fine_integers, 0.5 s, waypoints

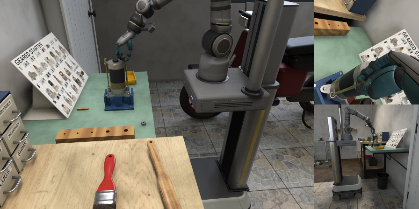R 451 2 1043, -1 0 -100, 92 38 -1, 2, tips 13 32 104, 20 45 105, 5 47 105. Base. Camera 406 919 1379, -8 -84 -53, -100 10 0
45091,184,104330,-17386,-26070,155,169,1280,3152,10424,2015,4486,10469,500,4674,10518,0,0,0

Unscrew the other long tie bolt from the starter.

45382,174,104373,-329,-31416,-75,0,1262,4628,9835,1879,3910,10253,461,4021,10237,-2,-3,-2
